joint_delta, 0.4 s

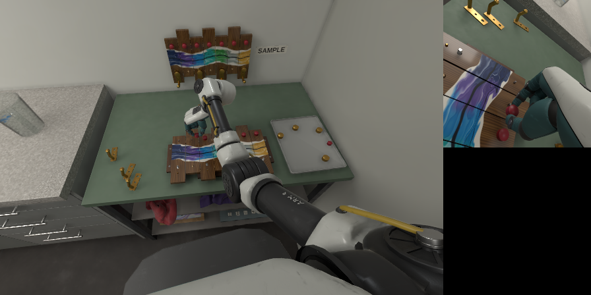R joints 43 -10 62 26 -90 -65, 579 -40 82, -1 0 -100, 26 97 -1, 5, tips 15 33 124, 15 62 125, 7 44 63, -10 43 56, -22 42 51. Torso joints 441. Base. Head -14 54. Camera 65 -19 685, 57 -14 -81, -24 -97 0

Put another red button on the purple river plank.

R581491313522563403495t501511497i502490496m500499501r500500500l500500500 B500500500 E499500
